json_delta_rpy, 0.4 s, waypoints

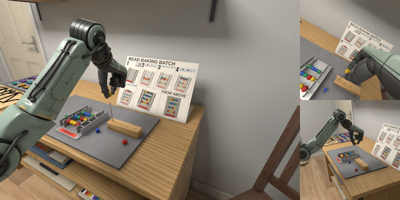R 593 -103 952, 3 18 -98, 99 -16 0, 5, tips 19 39 149, 21 72 150, 8 54 79, -14 50 71. Base. Camera 90 -430 1208, 85 27 -45, 30 -95 1

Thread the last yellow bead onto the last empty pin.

{"arm": {"position": {"x": 2.7, "y": -19.4, "z": -21.6}, "rotation": {"roll": -0.3, "pitch": -0.1, "yaw": -0.2}, "grip": 0.00, "thumb": {"thumb_x": 1.0, "thumb_y": 8.0, "thumb_z": -1.9}, "index": {"index_x": 1.1, "index_y": -7.6, "index_z": -2.2}, "middle": {"middle_x": 0.0, "middle_y": 0.0, "middle_z": -0.2}, "ring": {"ring_x": 0.0, "ring_y": 0.0, "ring_z": -0.1}}, "base": {"forward": -0.1, "left": 0.0, "turn_left": 0.0}}
